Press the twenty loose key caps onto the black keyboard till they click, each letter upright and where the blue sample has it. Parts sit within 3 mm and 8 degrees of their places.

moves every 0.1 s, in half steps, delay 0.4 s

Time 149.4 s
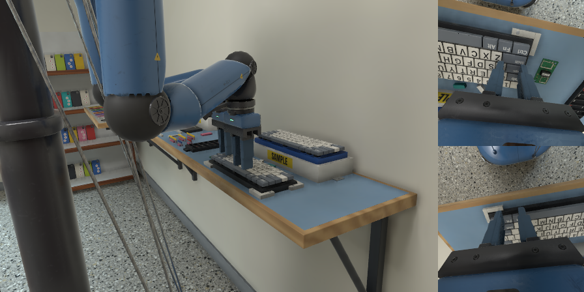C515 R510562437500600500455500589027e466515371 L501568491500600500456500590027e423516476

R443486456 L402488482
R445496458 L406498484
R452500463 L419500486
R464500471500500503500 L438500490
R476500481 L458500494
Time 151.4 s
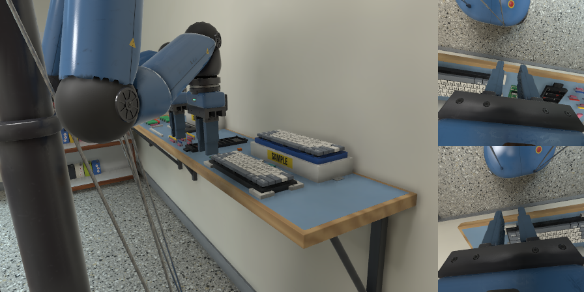C515 R490548422499600500455500589027e459510351 L465553485500600500456500590027e388508469

hold
hold
hold
hold
hold
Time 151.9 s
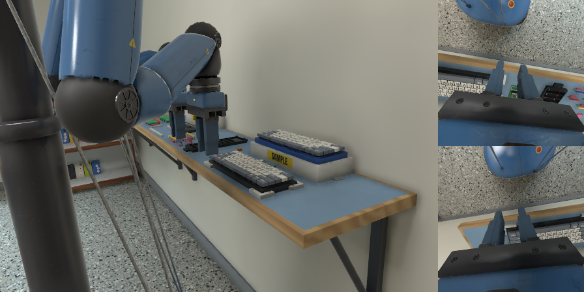C515 R490548422499600500455500589027e459510351 L465553485500600500456500590027e388508469

done
